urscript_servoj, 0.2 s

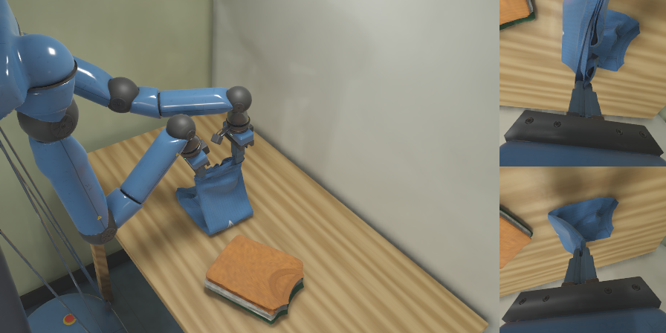R joints -8 4 125 6 -106 13, 489 -137 1021, 36 15 -92, 0 99 16, 3. L joints -35 55 41 -5 -94 34, 625 -139 1018, 9 6 -99, 0 100 6, 4. Torso joints 754. Base. Camera -149 -1122 2016, 50 59 -64, 80 -60 6
servoj([-0.1435, 0.0664, 2.1777, 0.0978, -1.8560, 0.2206]) # right
rq_move(246) # right
servoj([-0.6069, 0.9664, 0.7133, -0.0951, -1.6361, 0.5917]) # left
rq_move(244) # left
set_torso([0.754])
set_base([0.000, 0.000, 0.0000])

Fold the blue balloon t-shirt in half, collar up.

servoj([-0.1516, 0.0677, 2.1775, 0.0926, -1.8573, 0.2256]) # right
rq_move(255) # right
servoj([-0.6030, 0.9574, 0.7327, -0.0931, -1.6445, 0.5878]) # left
rq_move(255) # left
set_base([0.000, -0.001, -0.0005])
